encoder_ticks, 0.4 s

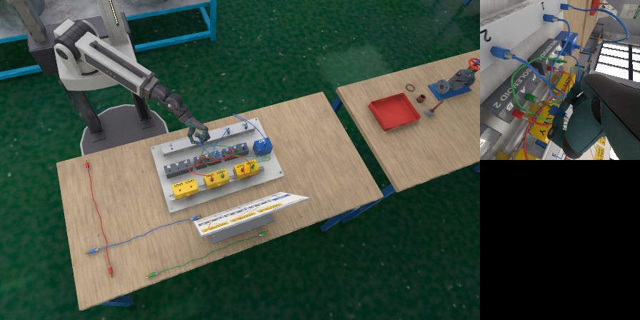R joints -42 77 8 -35 -22 -33, 575 382 958, 79 -23 -56, 21 97 -10, 0, tips 19 36 104, 19 58 103, 7 32 70, -8 29 64, -17 31 57. Torso joints 708. Base. Camera 1256 192 2276, -37 23 -90, 36 93 9
1570,2919,8,1655,1803,1676,0,19,36,104,19,58,103,7,32,70,-8,29,64,-17,31,57,708,0,0,2048

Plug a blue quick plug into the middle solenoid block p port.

1519,2867,18,1235,1784,2120,0,18,37,101,19,56,103,7,32,71,-8,29,63,-16,31,58,708,0,0,2048
